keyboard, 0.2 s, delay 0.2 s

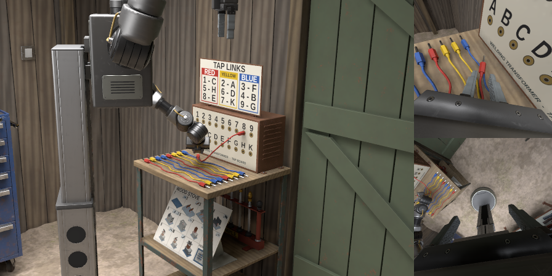R 61 66 1544, 0 100 0, 21 0 -98, 110. L -33 654 2207, 0 64 77, 100 0 -1, 26. Base. Camera 1510, 0 26 97, 100 -2 0

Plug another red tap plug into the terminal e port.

-
